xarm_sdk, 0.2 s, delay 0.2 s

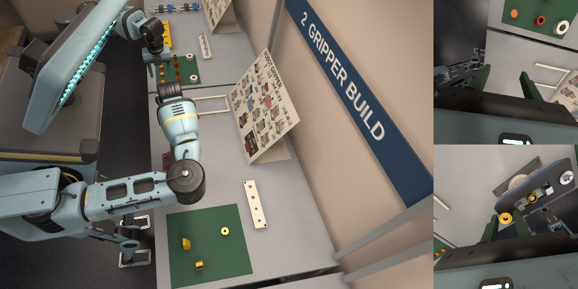R 366 65 157, 0 0 -100, -37 -93 0, 32. L 328 398 169, 1 -1 -100, 100 0 1, 64. Base. Camera 384 -565 971, 13 56 -82, 98 -18 3
right.set_servo_cartesian([365.8, 64.9, 157.0, 179.9, 0.0, -21.6])
right.set_gripper_position(251)
left.set_servo_cartesian([327.9, 398.4, 169.5, 179.7, 0.3, 89.9])
left.set_gripper_position(496)
base.move(0.0, 0.0, 0.0)

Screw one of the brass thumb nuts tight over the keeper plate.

right.set_servo_cartesian([366.4, 65.7, 156.9, 179.8, 0.0, 30.0])
left.set_servo_cartesian([327.7, 398.4, 169.3, 179.7, 0.3, 89.9])
base.move(0.1, -0.1, 0.0)
